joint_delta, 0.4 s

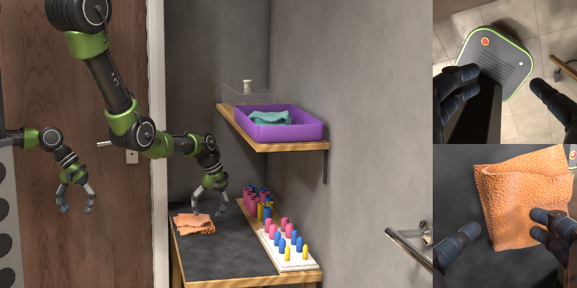R joints -3 21 57 -22 -62 -124, 592 -209 795, -16 17 -97, -68 70 23, 54, tips 0 -36 145, 12 35 146, -12 35 147. L joints -34 -32 117 23 -52 142, 258 60 845, 0 0 -100, 45 -89 0, 56, tips 0 37 145, 12 -36 147, -12 -36 146. Torso joints 729. Base. Camera -812 -1319 1480, 77 59 -24, 61 -79 0

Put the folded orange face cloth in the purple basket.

R504525423497546514501t500500500i500500500m500500500 Li500499500m500500500
